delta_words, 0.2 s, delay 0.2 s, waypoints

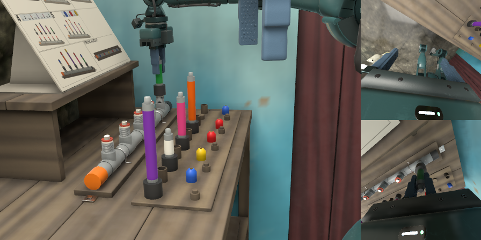R -72 202 1178, 0 100 0, 49 0 87, 19. L 77 43 407, 0 100 0, -2 0 100, 110. Base. Camera 365, -1 29 96, 100 4 0

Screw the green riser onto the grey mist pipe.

R left 1 down 11 near 1 close 18 L away 1 B500500500
